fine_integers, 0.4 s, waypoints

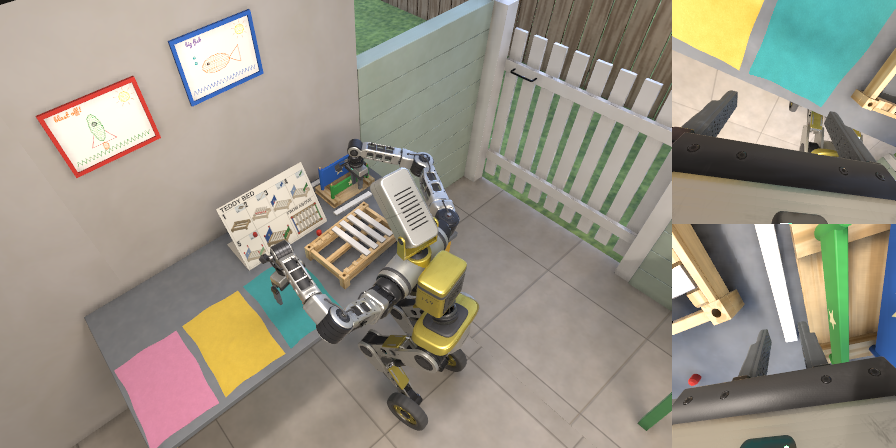R 528 -282 114, 0 0 -100, 97 -25 0, 35. L 308 371 248, 0 0 -100, 0 -100 0, 110. Base. Camera -465 918 1606, 46 -48 -75, -77 -63 -7
52761,-28194,11368,-24805,-19232,60,3499,30801,37133,24808,31416,7,9,11000,0,0,0

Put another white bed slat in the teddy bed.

52846,-28533,1300,-24824,-19266,84,3499,30834,37122,24800,31415,5,4,11000,12,1,1
